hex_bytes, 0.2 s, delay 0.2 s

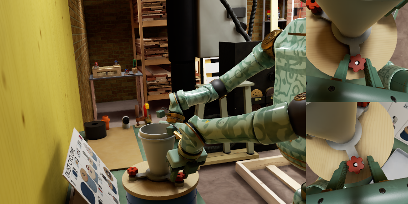R 25 450 997, -28 85 -45, -84 1 54, 46. L 55 450 837, -21 85 49, 92 1 38, 32. Base. Camera 1436, -1 24 97, 100 6 0

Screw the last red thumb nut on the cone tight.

80080080080A8087F395C800800800800800800C43800800800
